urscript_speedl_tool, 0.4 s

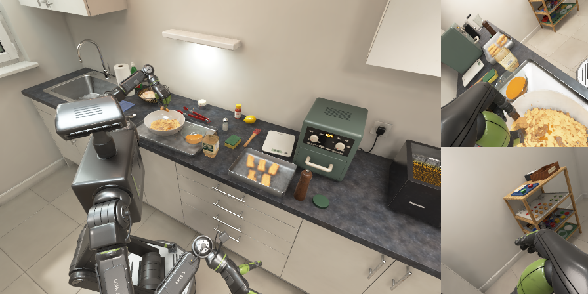R 142 800 309, 89 43 13, 14 0 -99, 96, tips 15 -12 123, 21 106 124, 4 106 126, -13 107 121, -27 101 104. L -341 729 1270, 1 100 0, -80 1 60, 6, tips 15 -30 125, 16 -59 126, 7 -44 73, -10 -41 64, -22 -39 59. Base. Camera 911, 0 63 77, 100 -1 0

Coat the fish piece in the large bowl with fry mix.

speedl(in_tool([0.000, 0.000, 0.000, 0.00, 0.00, 0.00]), a=5) # right
rq_move(0) # right
set_thumb([0.000, 0.000, 0.000]) # right
set_index([0.000, 0.000, 0.000]) # right
set_middle([0.000, 0.000, 0.000]) # right
set_ring([0.000, 0.000, 0.000]) # right
set_little([0.000, 0.000, 0.000]) # right
speedl(in_tool([-0.049, -0.170, -0.096, -0.01, -0.08, -0.08]), a=5) # left
rq_move(255) # left
set_thumb([0.000, 0.000, 0.000]) # left
set_index([0.000, 0.000, 0.000]) # left
set_middle([0.000, 0.000, 0.000]) # left
set_ring([0.000, 0.000, 0.000]) # left
set_little([0.000, 0.000, 0.000]) # left
set_base([0.000, 0.000, 0.000])
